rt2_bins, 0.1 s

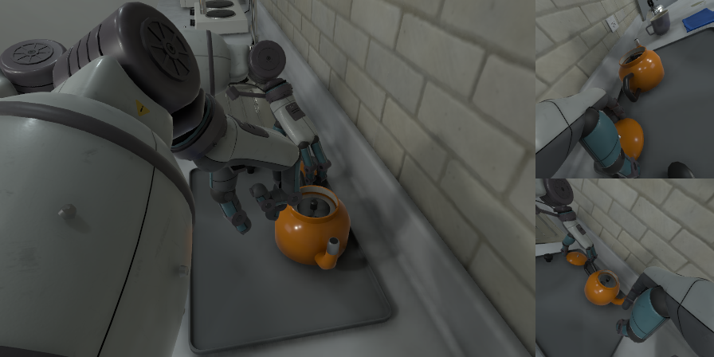R 802 78 194, 0 0 -100, 98 22 0, 11, tips 21 36 153, 23 80 154, 9 55 93. L 960 373 25, 1 -1 -100, -48 88 -2, 87, tips 21 -2 153, 30 -109 154, 6 -112 154. Camera 729 -252 520, 20 76 -62, 97 -26 -1

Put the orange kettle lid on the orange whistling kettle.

0 128 128 128 128 128 128 231 128 128 128 128 128 128 128 128 128 128 128 141 128 128 128 99 128 128 128 128 128 128 128 128 128
